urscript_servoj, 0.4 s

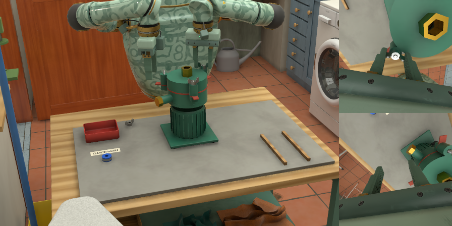R joints 118 30 -89 75 -124 129 114, 569 -191 300, 0 0 -100, -91 41 0, 54. L joints 105 13 -74 95 147 -135 -74, 450 14 257, -1 0 -100, -47 -89 0, 37. Torso joints 273. Base. Camera 1910 -436 836, -87 19 -45, 24 97 -4
servoj([2.0553, 0.5262, -1.5578, 1.3108, -2.1662, 2.2538, 1.9918]) # right
rq_move(130) # right
servoj([1.8265, 0.2283, -1.3003, 1.6639, 2.5628, -2.3518, -1.2862]) # left
rq_move(170) # left
set_torso([0.273])
set_base([0.000, 0.000, 0.0000])

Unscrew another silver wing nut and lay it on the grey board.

servoj([2.0519, 0.5246, -1.5583, 1.3072, -2.1664, 2.2514, 1.9909]) # right
servoj([1.9819, 0.2571, -1.4960, 1.6609, 2.5242, -2.0770, -0.5916]) # left
rq_move(254) # left
set_torso([0.274])
set_base([0.000, 0.000, 0.0001])
